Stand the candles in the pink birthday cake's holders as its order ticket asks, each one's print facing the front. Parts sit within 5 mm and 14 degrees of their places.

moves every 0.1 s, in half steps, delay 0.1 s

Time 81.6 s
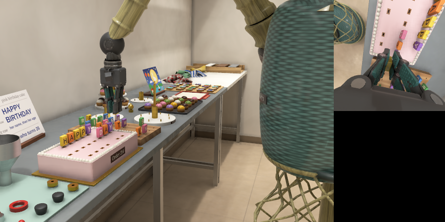C514 R450571549500600500406500535011e523416542

R454500425
R464500438500498500500
R469500452
R478500466
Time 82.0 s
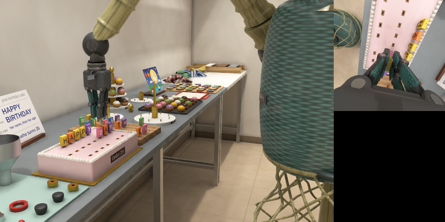C514 R440571534500600500406500535011e520421531

R486500477
R492498486
hold
hold
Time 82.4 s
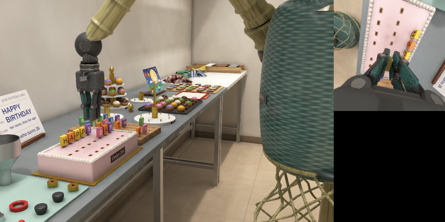C514 R436571528500600500406500534011e518424528

hold
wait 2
R501500501
hold
hold
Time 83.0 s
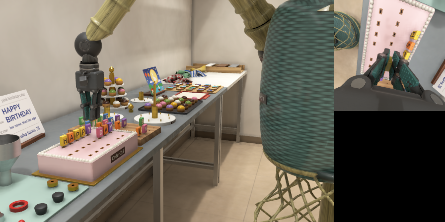C514 R436571527500600500406500534011e518424528

hold
R500518497
R500538497
R499546499
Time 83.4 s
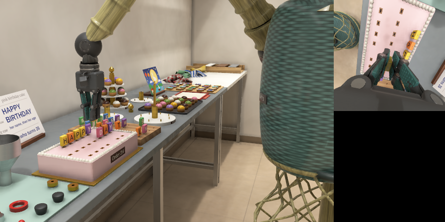C514 R436572527500600500406500534011e517424528

R499540499
R501532501e480516508
R503528503
R501526504
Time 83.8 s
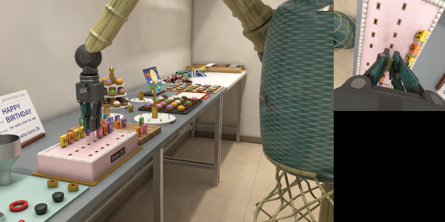C514 R436581527500600500406500534011e512429528

R500526503
R501524501
R500520500
R500510500
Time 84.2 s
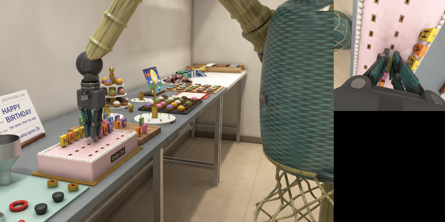C514 R436587528500600500406500534011e509432528

hold
hold
R501500499500500500523
hold
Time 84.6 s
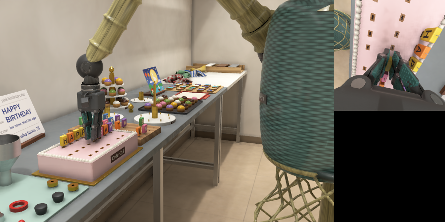C514 R436588528500600500406500534011e508433528

R500500500
hold
hold
hold
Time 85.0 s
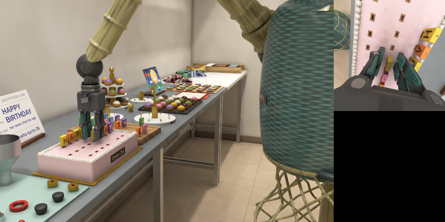C514 R436588528500600500406500534034e508433528

R500492500
R500480500
R503462508
R507444527500502500500
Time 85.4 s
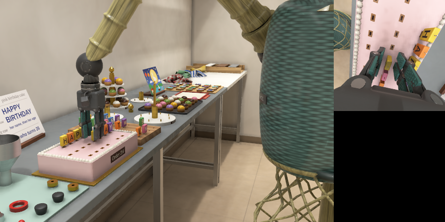C514 R436587528500600500406500534034e509432528

R511448557
R514472585500502500500
R516496605500502500500e501484575
R515504609500502500500
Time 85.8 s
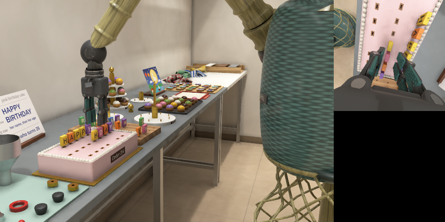C514 R438577539500600500406500535034e514425535

R516504610500502500500
R518504606
R516506605500502500500
R516508608
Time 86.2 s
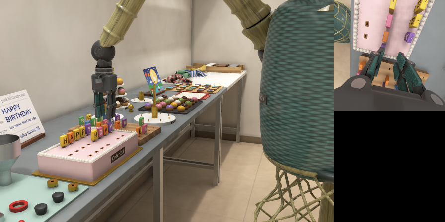C514 R441578560500600499407500536034e514423552

R516512602501502499500
R515520592e494510562
R512526575
R510530558
